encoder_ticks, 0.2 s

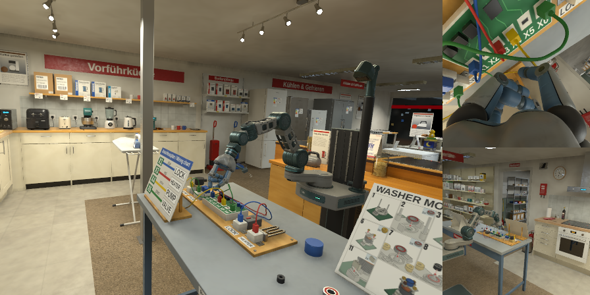R joints 23 -29 30 85 -5 31 -4, 789 17 123, 55 13 -83, 80 20 56, 0, tips 0 21 129, 18 0 157, 0 -19 96, -18 0 157. Torso joints 554. Base. Camera 1295 1003 467, -47 -87 -15, -88 47 5
2314,1718,2384,3018,1990,2400,2000,0,0,21,129,18,0,157,0,-19,96,-18,0,157,554,0,0,2048

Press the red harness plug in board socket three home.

2304,1666,2314,3165,2099,2288,2092,0,0,28,121,18,0,157,0,-23,98,-18,0,157,554,0,0,2048
